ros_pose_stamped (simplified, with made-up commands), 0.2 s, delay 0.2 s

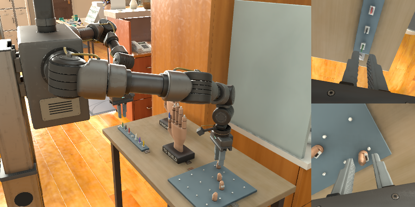R 629 -216 50, 0 0 -100, 19 98 0, 30. L 376 290 86, 0 0 -100, -99 -13 0, 15. Base. Camera -26 -1089 749, 36 85 -39, 92 -40 -1
right_pose: {position: {x: 0.6289, y: -0.2160, z: 0.0501}, orientation: {x: -0.095, y: -0.996, z: -0.001, w: 0.001}}
right_gripper: {position: 0.0301}
left_pose: {position: {x: 0.3762, y: 0.2895, z: 0.0863}, orientation: {x: -0.751, y: 0.660, z: -0.001, w: 0.001}}
left_gripper: {position: 0.0151}
base: {forward: 0.0000, left: 0.0000, turn_left: 0.000}

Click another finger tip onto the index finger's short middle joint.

right_pose: {position: {x: 0.6301, y: -0.2161, z: 0.0296}, orientation: {x: -0.082, y: -0.997, z: -0.001, w: 0.001}}
left_pose: {position: {x: 0.3766, y: 0.2897, z: 0.0861}, orientation: {x: -0.751, y: 0.660, z: -0.001, w: 0.001}}
base: {forward: 0.0001, left: 0.0000, turn_left: 0.000}
